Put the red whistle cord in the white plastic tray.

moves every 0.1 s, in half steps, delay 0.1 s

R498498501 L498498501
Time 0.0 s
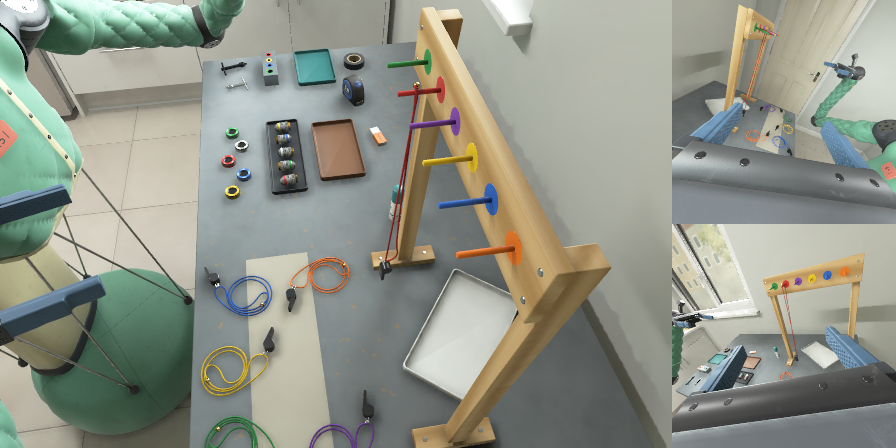C552 R442586314584512553553502415110e389701256 L471598457518515403404482479110e402682571

R504498505
R517496510499502503492
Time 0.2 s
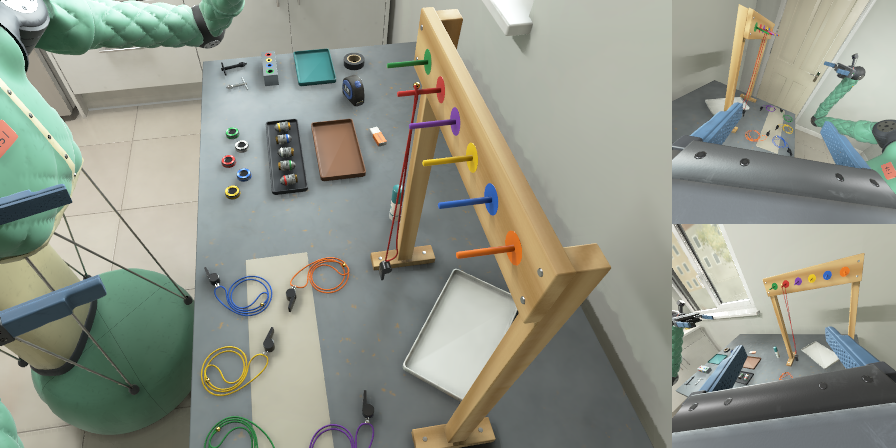C552 R442586314584512553553502415110e389701257 L471598457518515403404482479110e402682571

R540500522498508505500
R563504536497512508486
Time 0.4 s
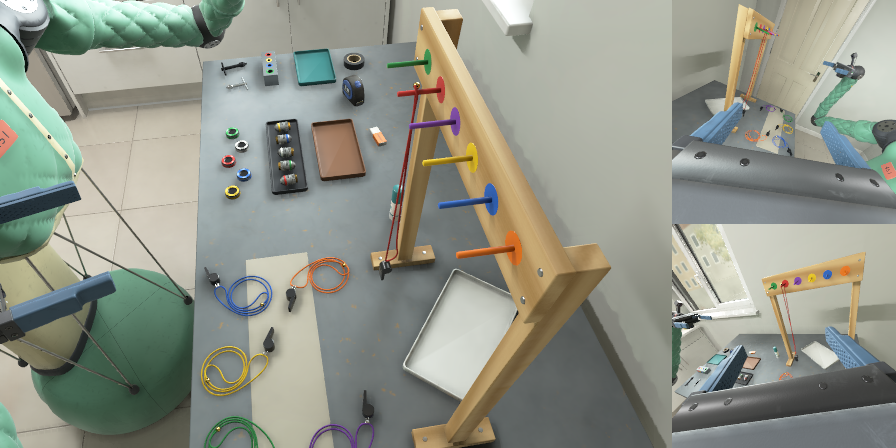C552 R445586315584513552552502415106e389700256 L471598457518515403404482479110e402682571

R575514548496514510500e527470491
R581524557496514510493
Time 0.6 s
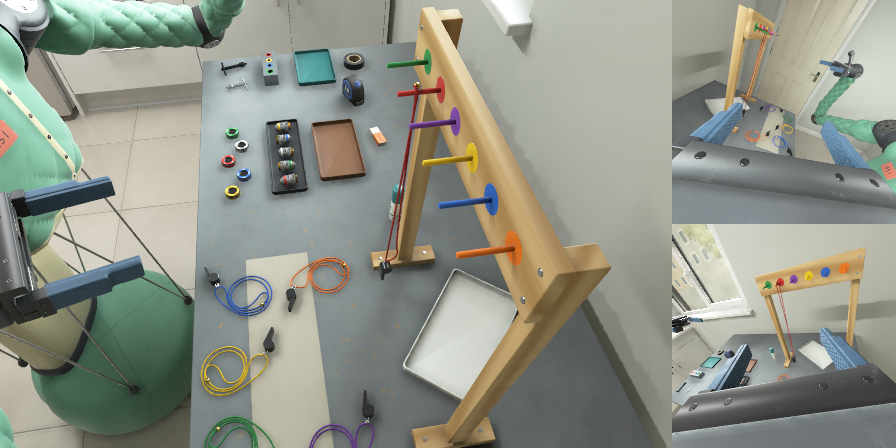C552 R450587318586516549549503413096e390696254 L471598457518515403404482479110e402682571

R580532560496514510500
R575538559497516512494
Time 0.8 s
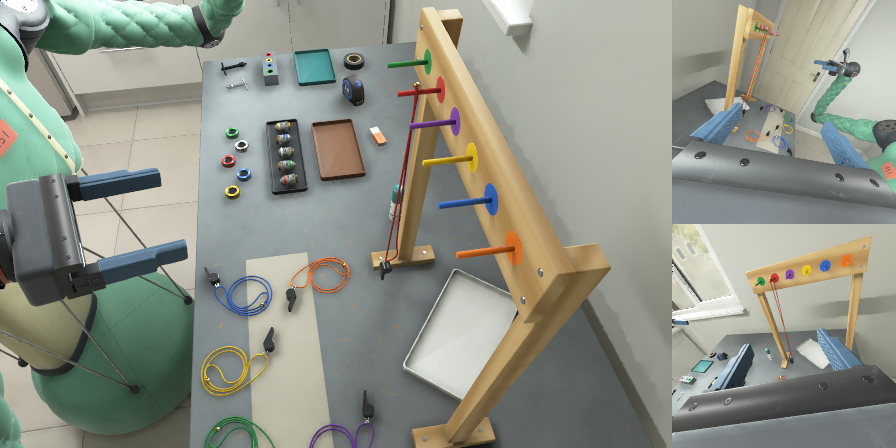C552 R461590325588521543544503410089e394693253 L471598457518515403404482479110e402682571

R572542561497516512500
R568546562496514510493e550496531
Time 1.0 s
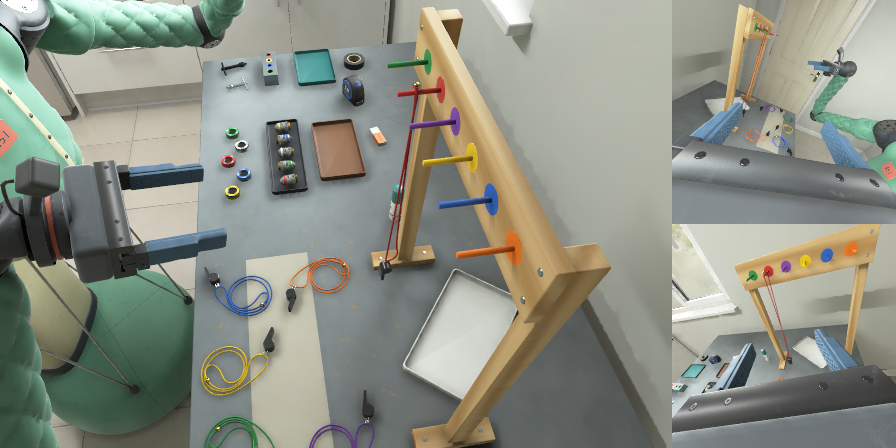C552 R467594330589525539540504408083e397690253 L471598457518515403404482479110e402682571

R567550561496514510500e553504543
R567554561497516512494
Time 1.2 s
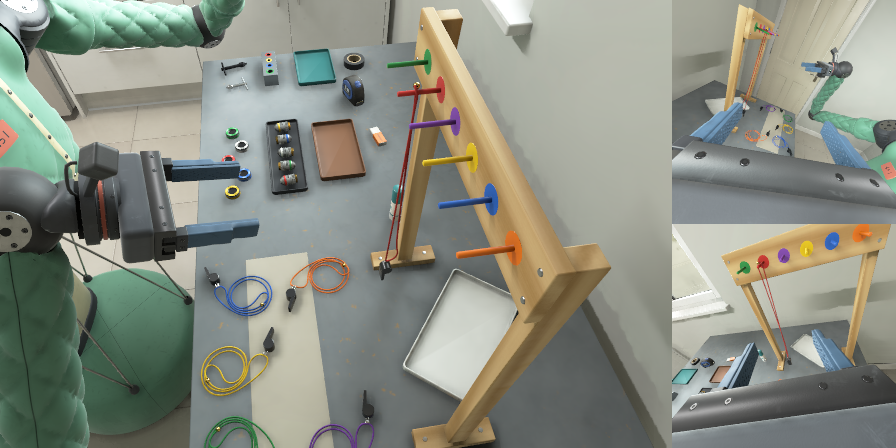C552 R475599336589529534535504406076e402689256 L471598457518515403404482479110e402682571

R566556559497516512500
R564558559497514512494
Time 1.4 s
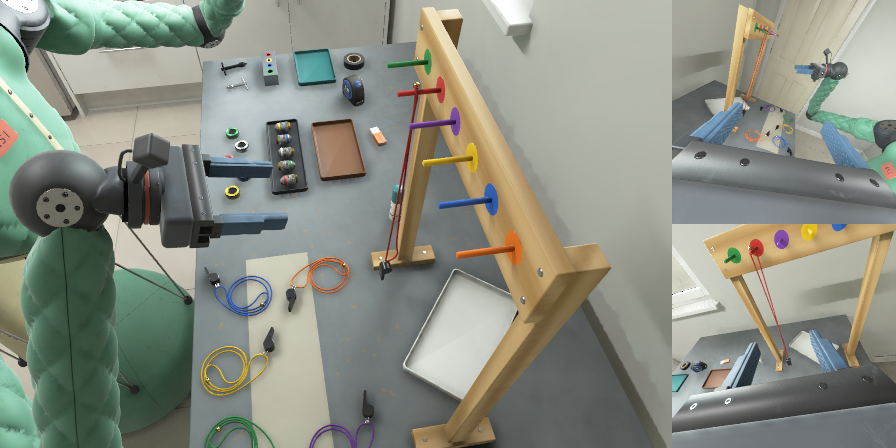C552 R484606343590534527528504404070e408689260 L471598457518515403404482479110e402682571

R565560555496514510500 L496496500
R564562553496516510493
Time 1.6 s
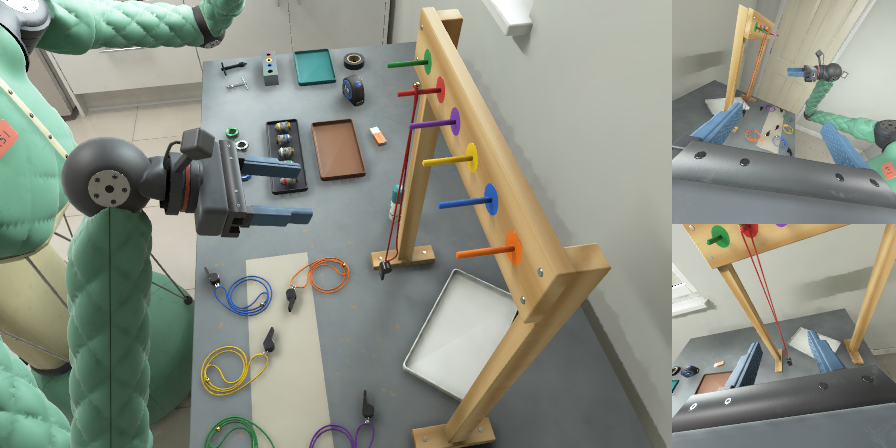C552 R491612349589539523523504403064e413690265 L471598457518515403404482479110e402682571

R566566548497516512500
R566562543497514512494
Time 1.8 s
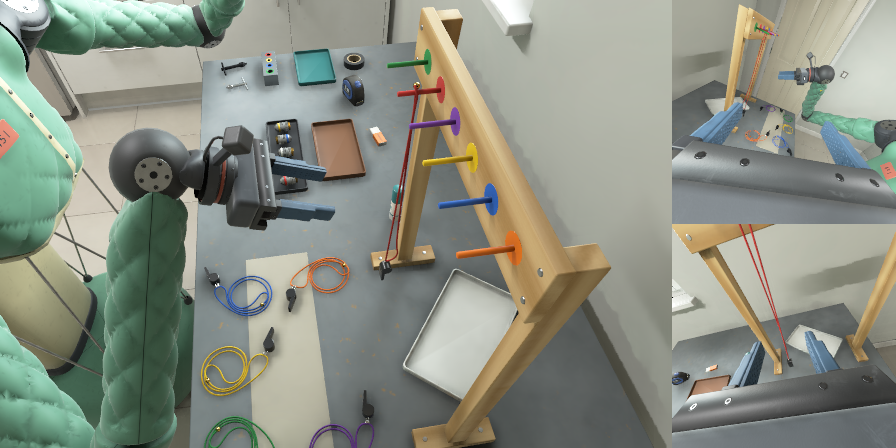C552 R498619355589543517517503401057e417691270 L471598458518515403404482479110e402682571

R567564539497514512500e528498529
R568564532498514510495e523486514
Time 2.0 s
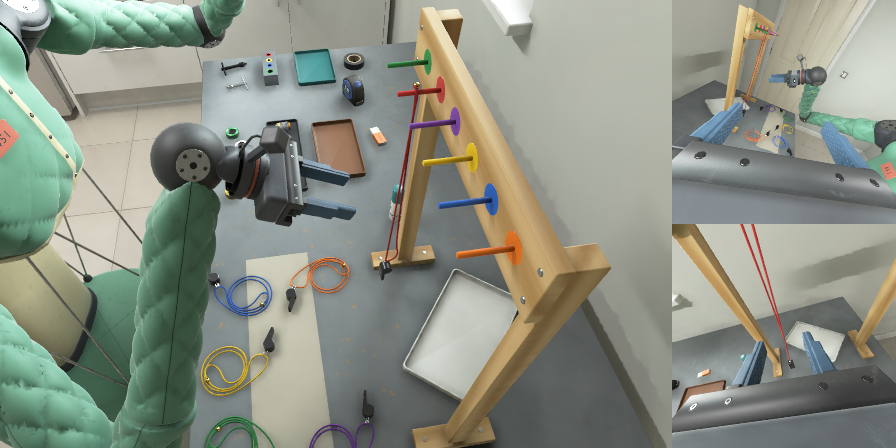C552 R506626359588547512512503401051e421692276 L471598458518515403404482479110e402682571

R568560521498514510500e520476502
R565556514498512510497e521470498
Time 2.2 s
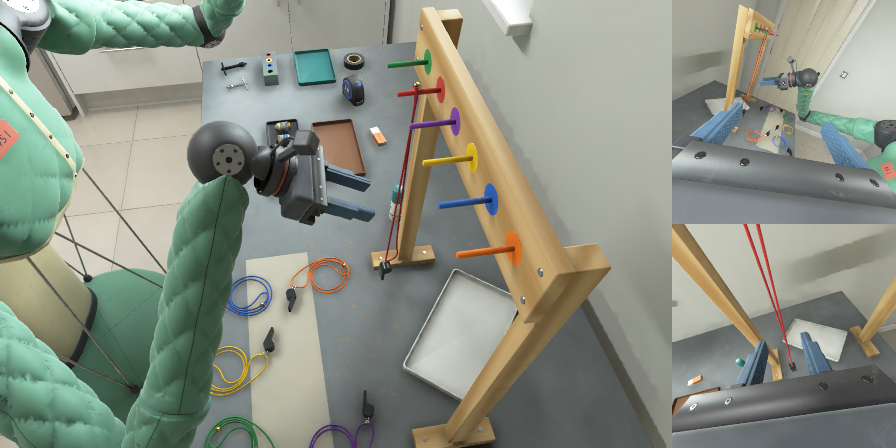C552 R513633363586550506506502400046e423691277 L471598458518515403404482479110e402682571

R556544504497510508500e517480504
R545534498499508507500e513496514
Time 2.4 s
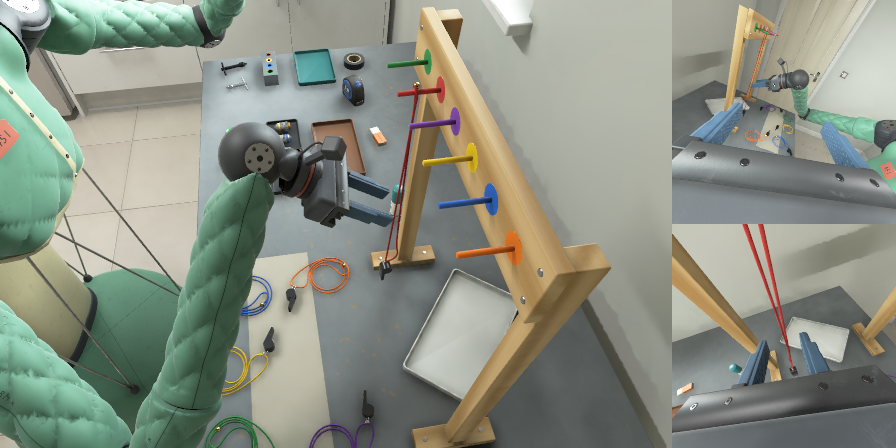C552 R520639364585553502502501400043e425687277 L471598458518515403404482479110e402682572

R534522499500506504500e512498512
R521514498499504503500e509488501
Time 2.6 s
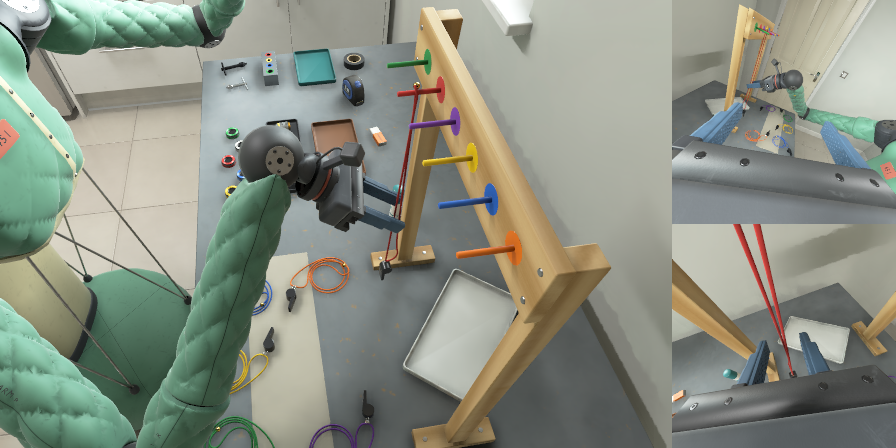C552 R525642364583555499499500400043e427687278 L471598458518515403404482479110e402682571

R509506496e504488494
hold
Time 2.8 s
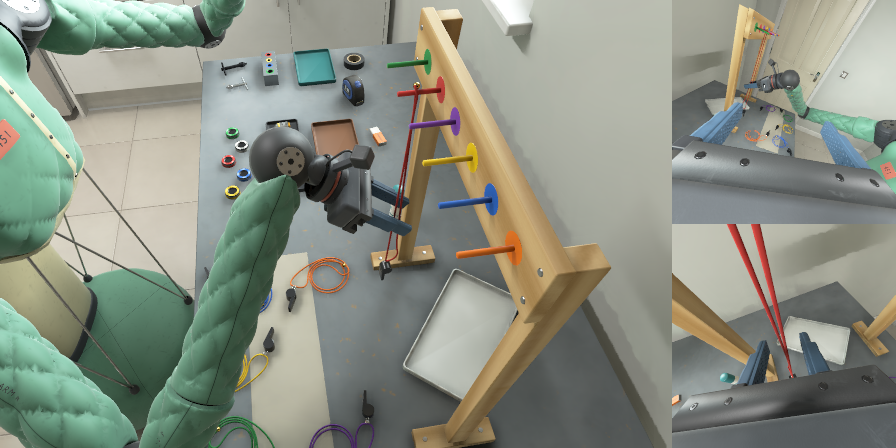C552 R526644364583556498498500400043e428686277 L471598458518515403404482479110e402682571

hold
hold
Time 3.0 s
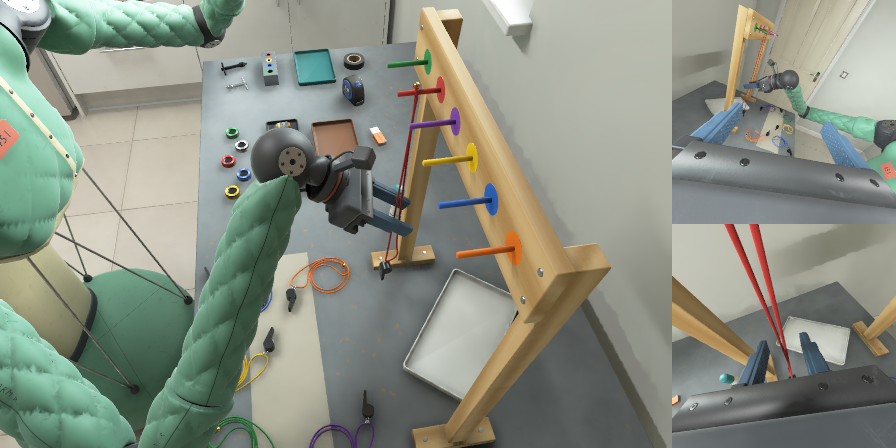C552 R527644364583556498498500400043e428684277 L471598458518515403404482479110e402682572

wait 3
R496494495
hold
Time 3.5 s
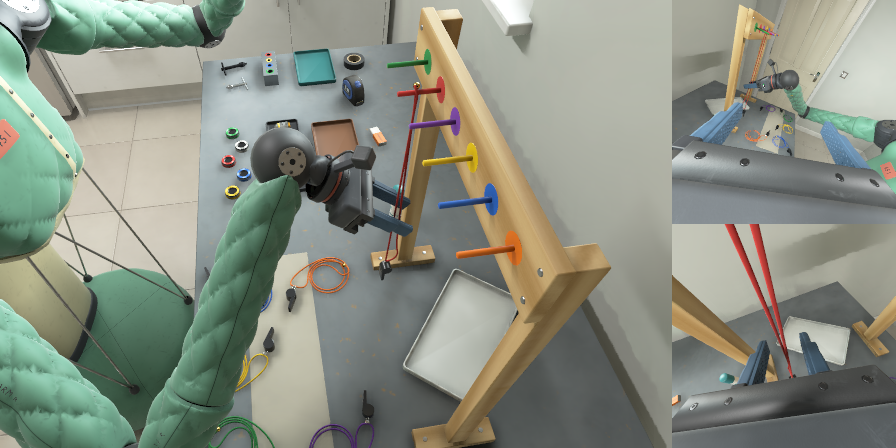C552 R527644364583556498498500400043e428685277 L471598458518515403404482479110e402682572

hold
hold
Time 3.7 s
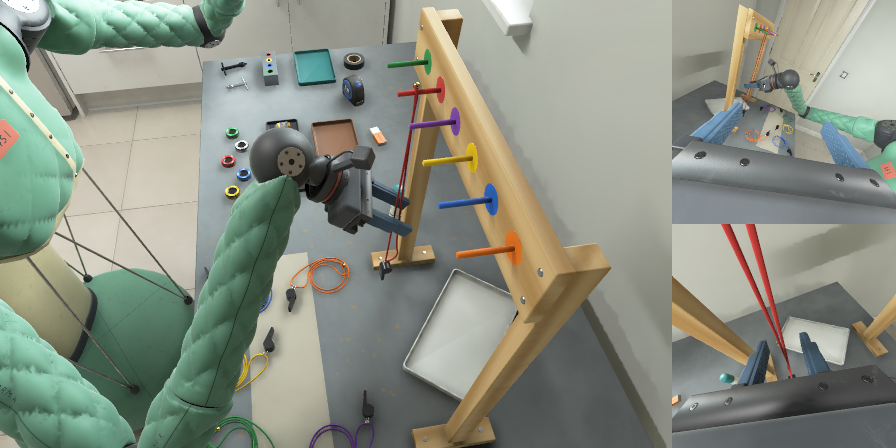C552 R527644364583556498498500400043e428684276 L471598458518515403404482479110e402682571

R499498498500500500460
R497498497500500500460
R497496497500500500460
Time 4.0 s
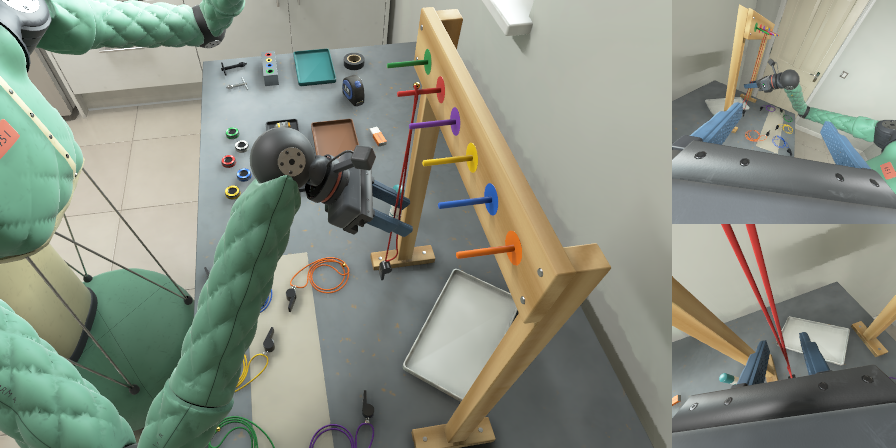C552 R527644364583556498498500400039e428684276 L471598458518515403404482479110e402682571

R497496497500500500472
hold
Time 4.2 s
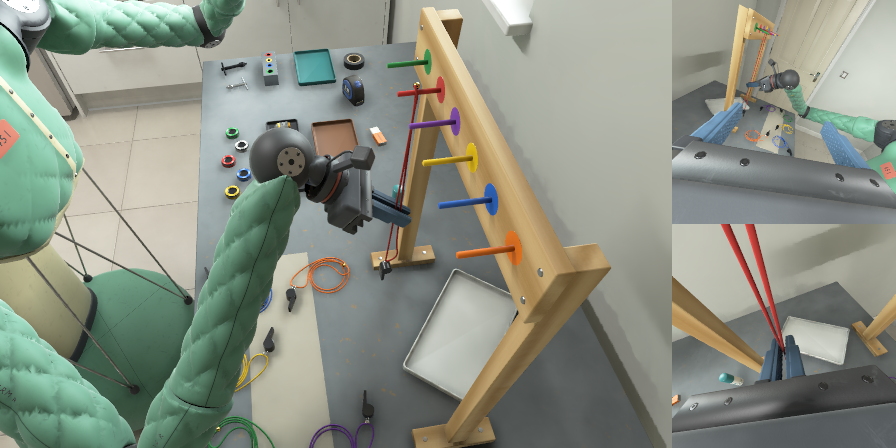C552 R527644364583556498498500400002e428684276 L471598458518515403404482479110e402682571

hold
R492498497
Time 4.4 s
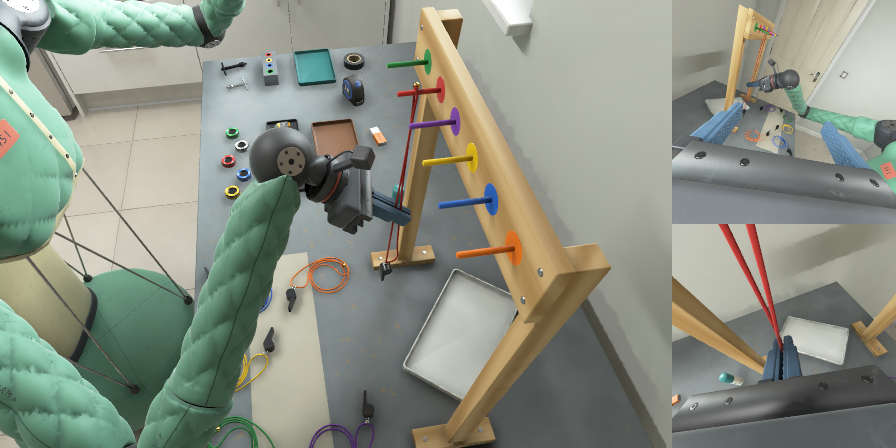C552 R527644364583556498498499400002e428684276 L471598458518515403404482479110e402682572

R485496496501500502500
R466494491502500504500e493486479
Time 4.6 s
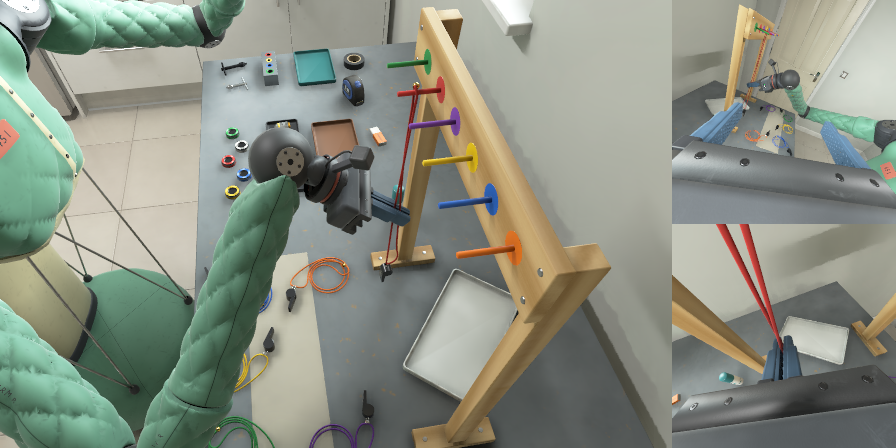C552 R526644363583556498498499400002e427684276 L471598458518515403404482479110e402682572

R444490485501500506500e487464455
R425486478501500508500e481462450
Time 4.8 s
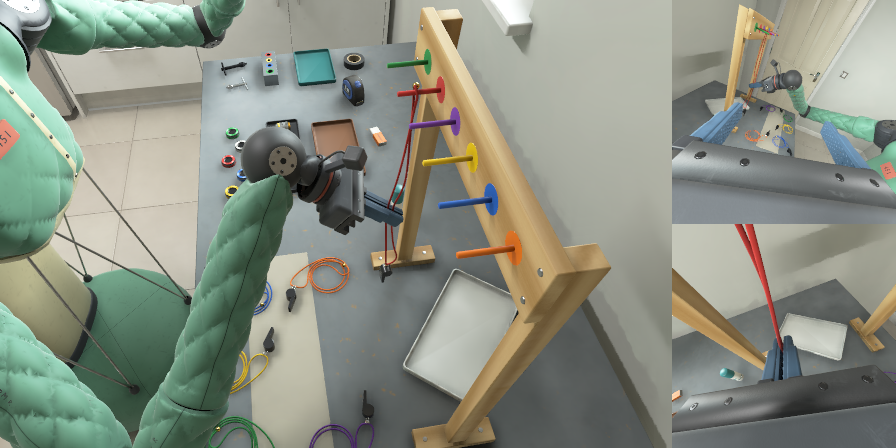C552 R522643363582557498498500400002e427683274 L471598458518515403404482479110e402682571

R417484479500500511500e480456448
R414480478500500511500e482448447
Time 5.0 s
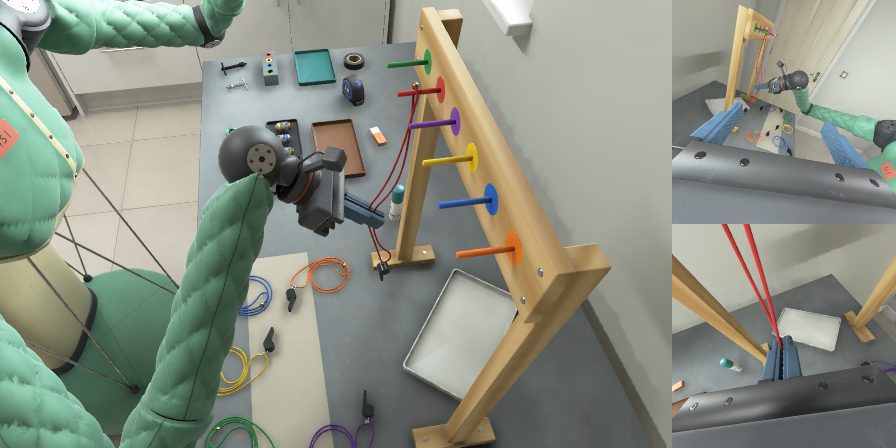C552 R514642361580560498498500400002e424679268 L470598458518515403404482479110e402682572

R414474478500500511500e481434441
R415474480501498513500e480438448
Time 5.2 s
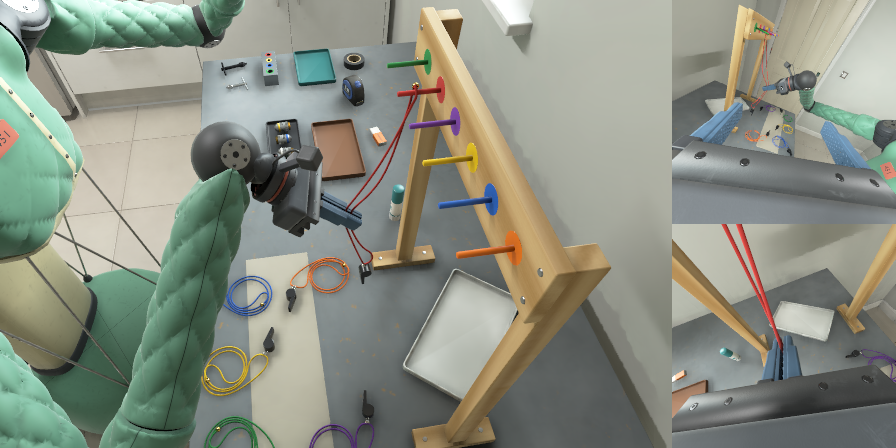C552 R505640359578562498498500400002e422673262 L470598458518515403404482479110e402682572

R414466478501498513500e480424448
R415462480501498513500e480428454
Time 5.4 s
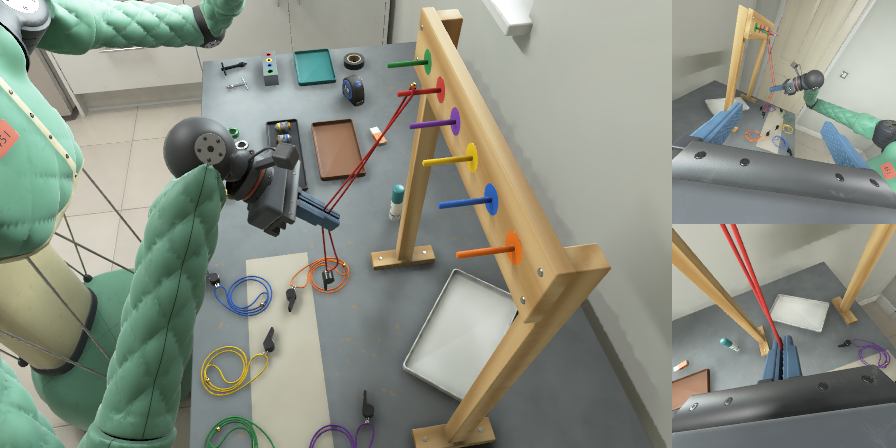C552 R497637357576565499498500400002e420666256 L471598458518515403404482479110e402682571

R420458480500500511500e481424456
R422454481500500511500e484426461
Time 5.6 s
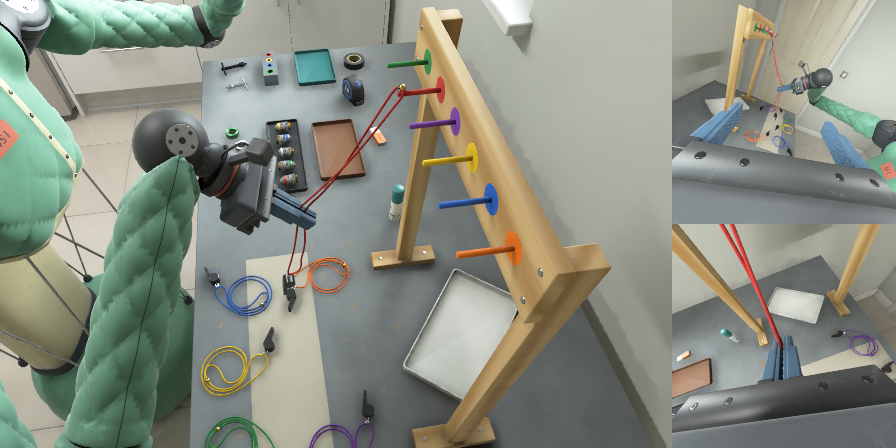C552 R488634355573568499499500400002e418658251 L471598457518515403404482479110e402682571

R429456482500500511500e482424462
R444462487500500511500e486430471
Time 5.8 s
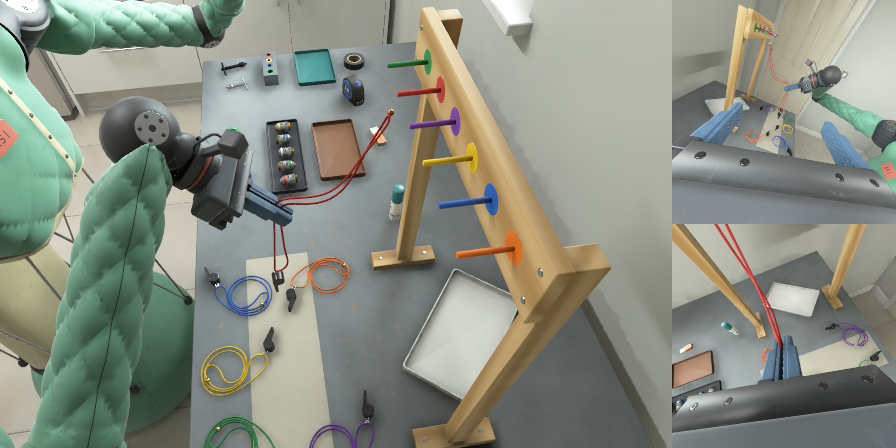C552 R482630353572570499499500400002e415650246 L470598457518515403404482479110e402682571

R463470490e487448479
R479484496e493476488
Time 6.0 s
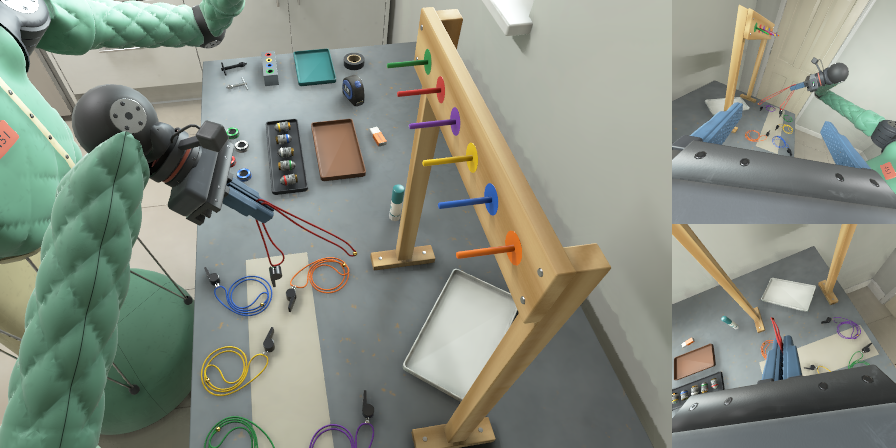C552 R475626352569573499498500400002e413642243 L470598457518515403404482479110e402682571

Re495488493
hold
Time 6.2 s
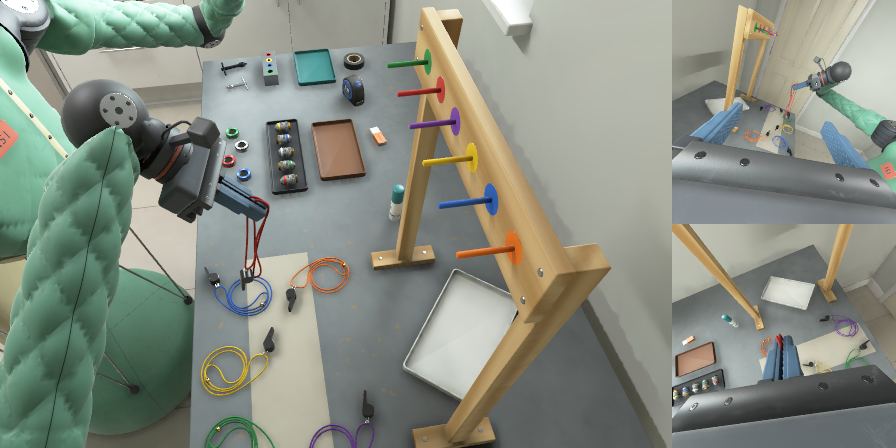C552 R474625351568573499498500400002e412639241 L470598457518515403404482479110e402682571

hold
hold
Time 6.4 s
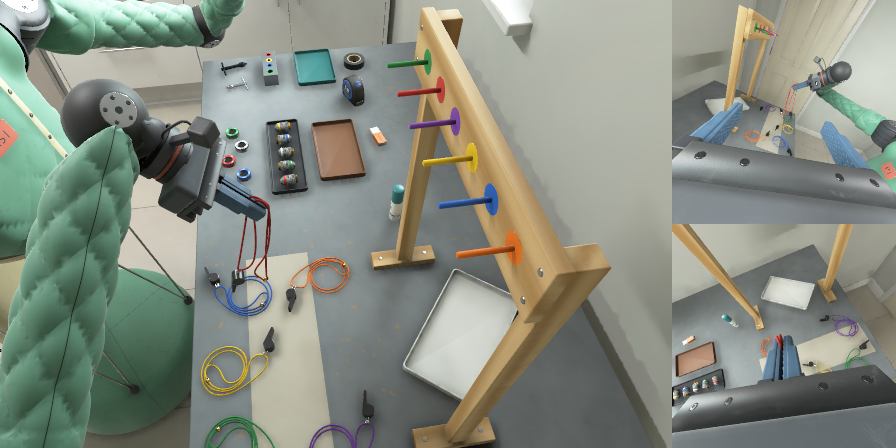C552 R474625351568573499498500400002e412637241 L471598457518515403404482479110e402682571

R497496499
hold
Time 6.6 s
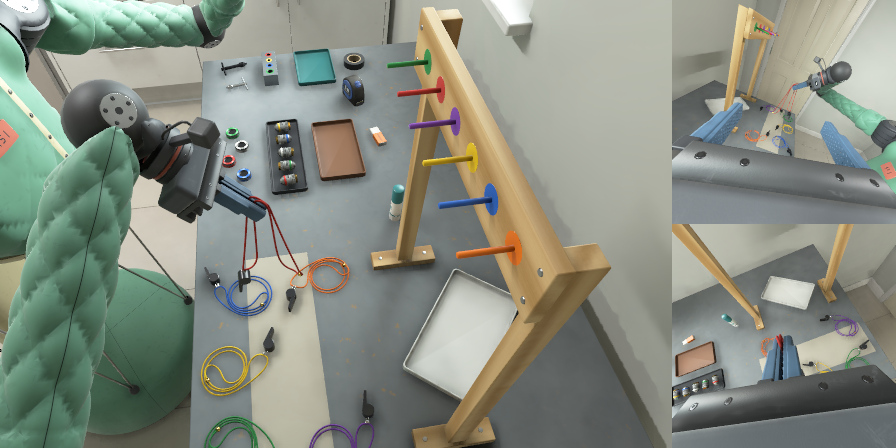C552 R474625351568573499498500400002e412638241 L471598457518515403404482479110e402682571

R498496501
hold
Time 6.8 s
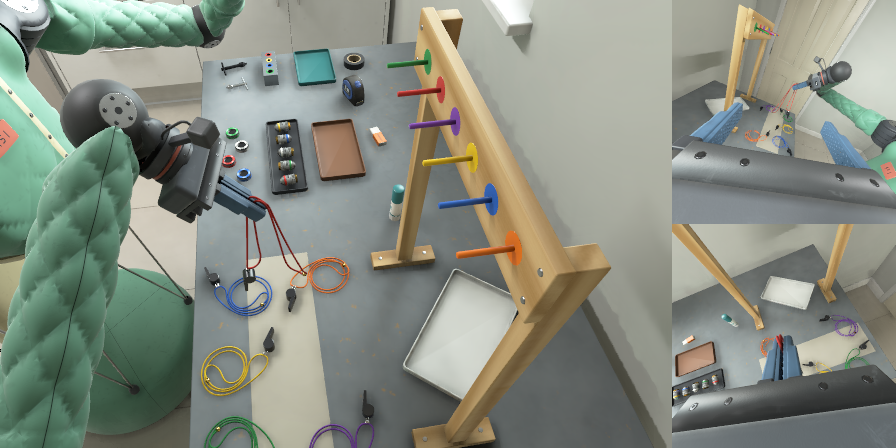C552 R474624351568573499498500400002e412638241 L471598457518515403404482479110e402682571

hold
hold
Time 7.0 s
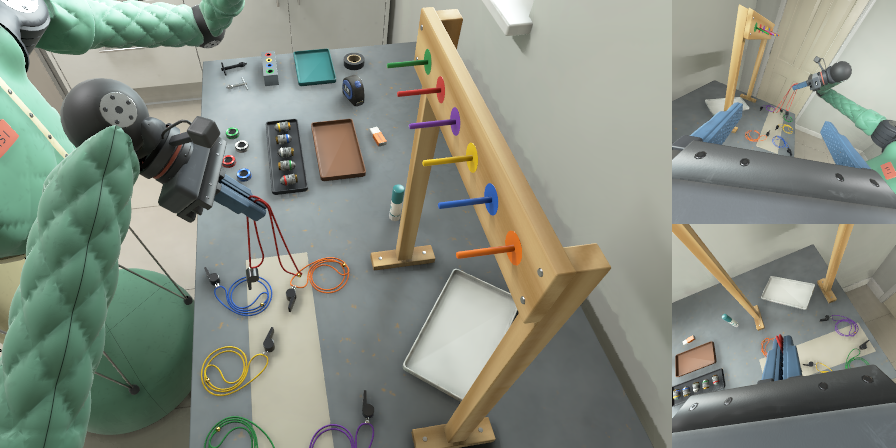C552 R474624351568573499499500400002e412638241 L471598457518515403404482479110e402682571

hold
hold
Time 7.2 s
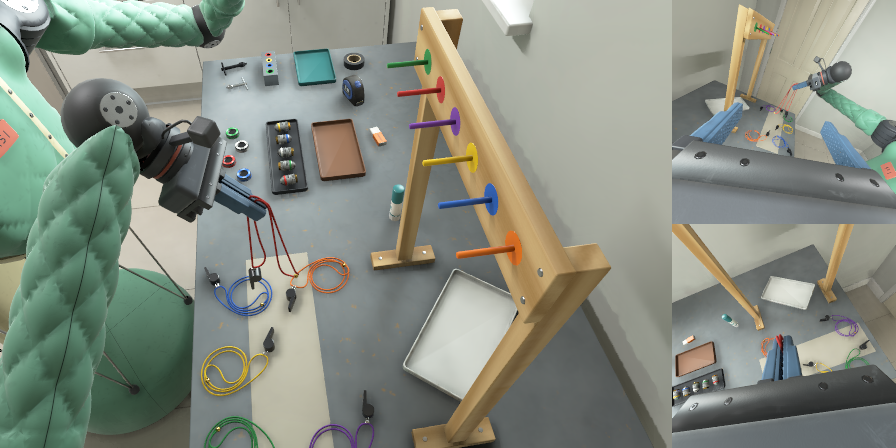C552 R474624351568573499499500400002e412638241 L471598457518515403404482479110e402682571

hold
hold
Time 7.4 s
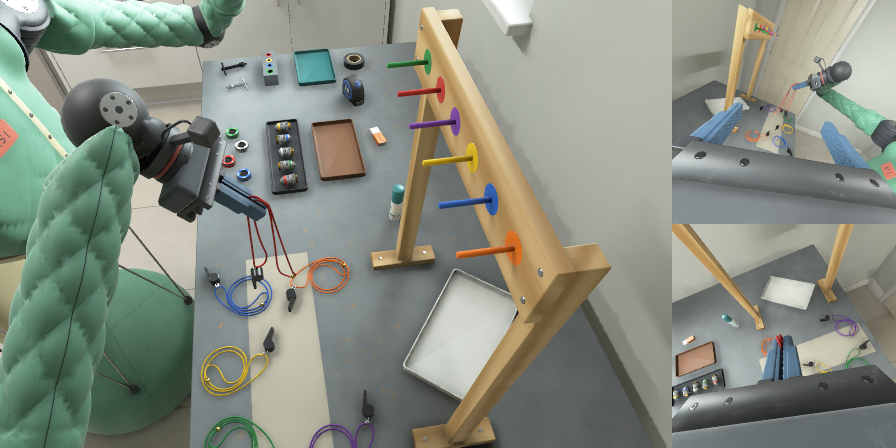C552 R474624351568573499499500400002e412638241 L471598457518515403404482479110e402682571

hold
hold
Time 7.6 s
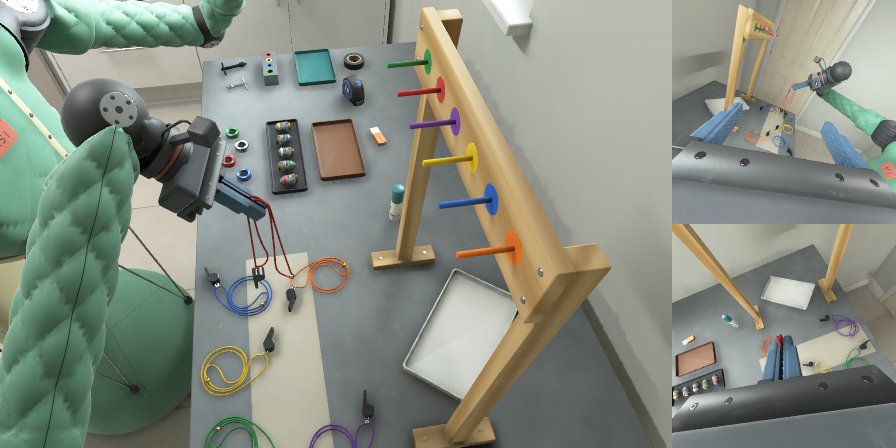C552 R474624351568573499499500400002e412638241 L471598457518515403404482479110e402682571

hold
hold
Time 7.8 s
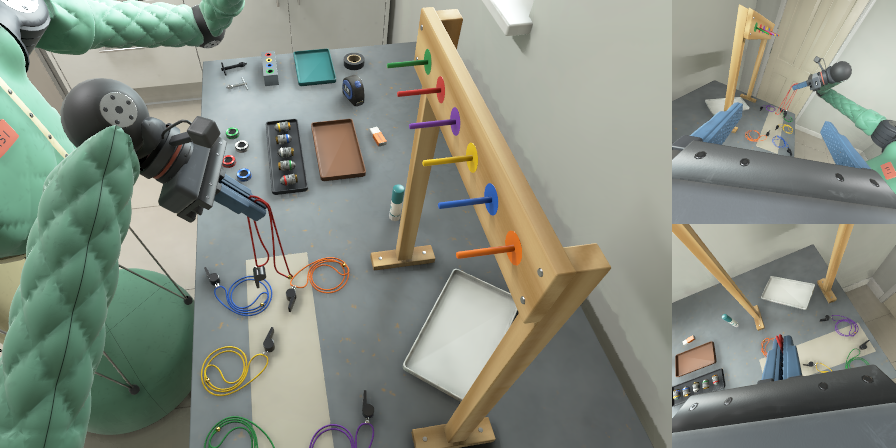C552 R474624351568573499499500400002e412638241 L471598457518515403404482479110e402682571

hold
hold
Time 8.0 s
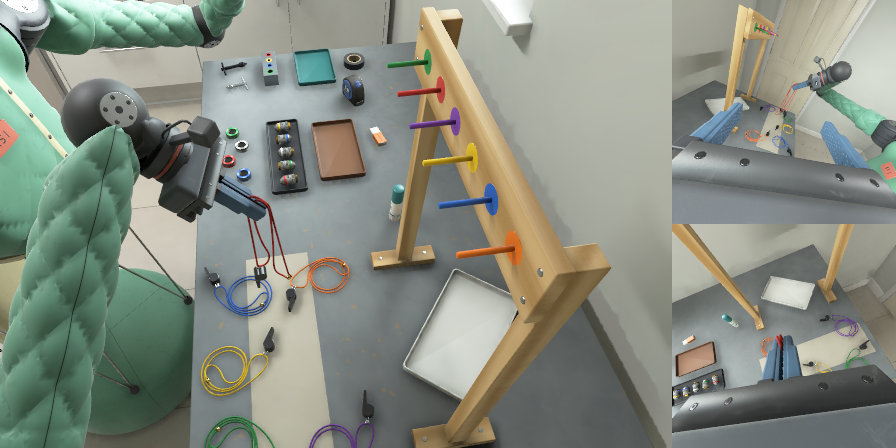C552 R474624351568573499499500400002e412638241 L471598457518515403404482479110e402682571

hold
hold
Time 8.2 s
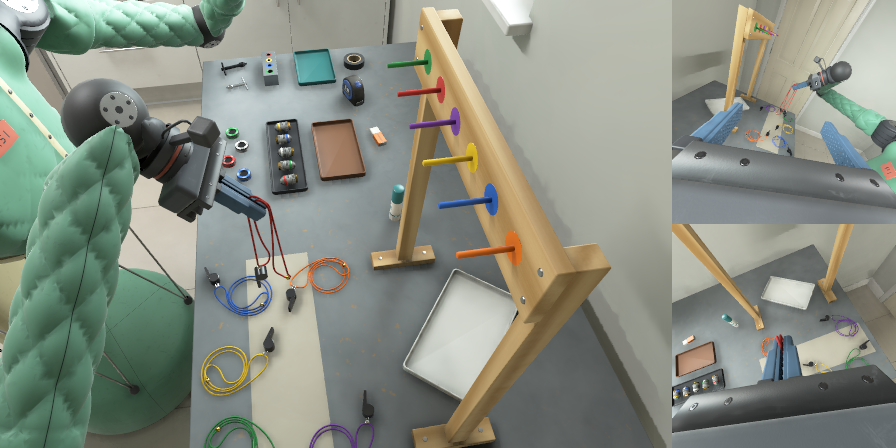C552 R474624351568573499499500400002e412638241 L471598457518515403404482479110e402682571

hold
hold
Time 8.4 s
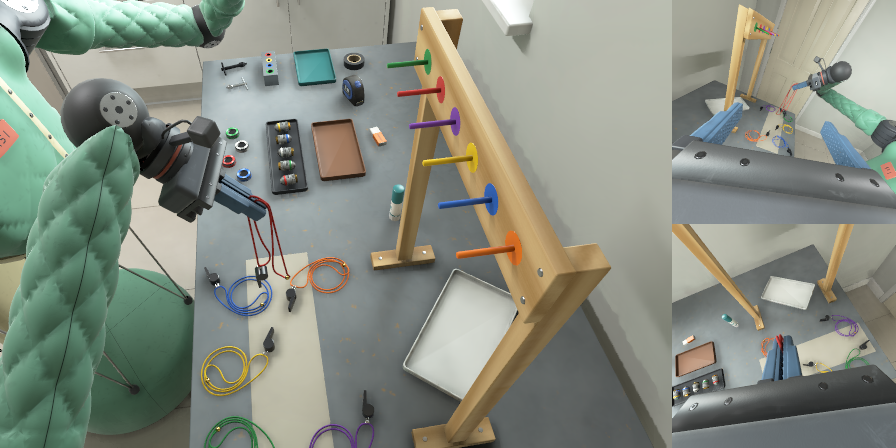C552 R474624351568573499499500400002e412638241 L471598457518515403404482479110e402682571

hold
hold
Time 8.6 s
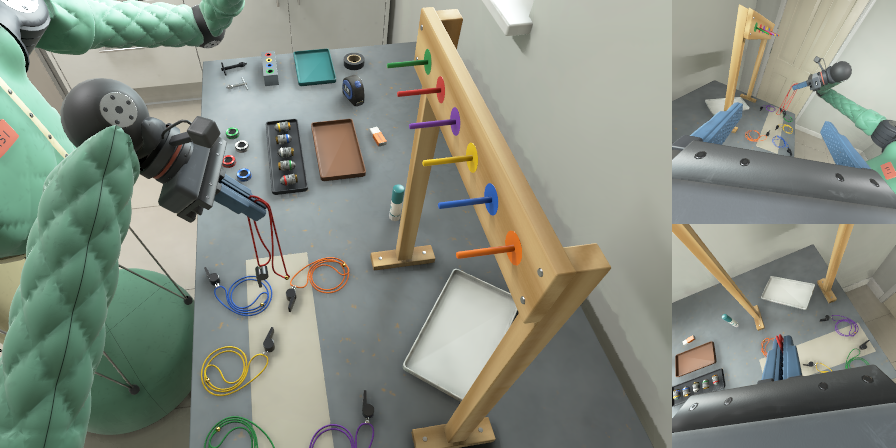C552 R474624351568573499499500400002e412638241 L471598457518515403404482479110e402682571

hold
hold
